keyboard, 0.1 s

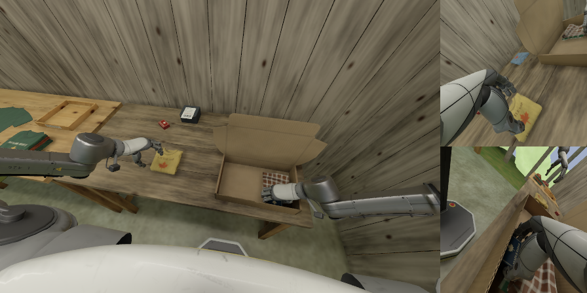R 256 701 228, 1 100 9, -98 0 19, 67, tips 12 11 133, 25 94 135, 6 94 135, -11 89 131. L -303 547 362, 6 100 7, -64 9 -77, 68, tips 12 -9 134, 25 -93 136, 7 -94 135, -12 -94 131. Base. Head 9 52. Camera 731, 0 79 62, 100 0 0

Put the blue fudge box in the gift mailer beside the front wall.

R> f1 x15
